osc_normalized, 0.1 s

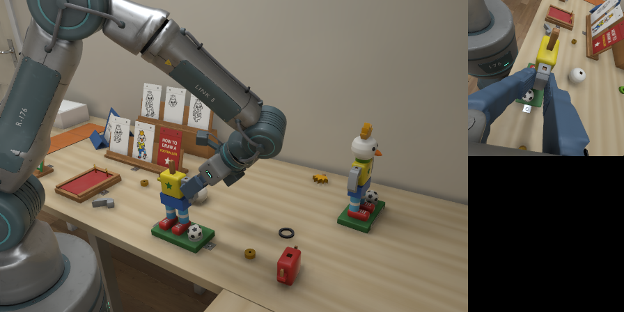R 408 28 901, -45 59 -68, 79 61 1, 19. Camera 258 -709 1329, 29 86 -43, 94 -33 -3

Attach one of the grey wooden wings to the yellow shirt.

[0.001, 0.000, 0.006, 0.002, -0.013, 0.000, 0.25]
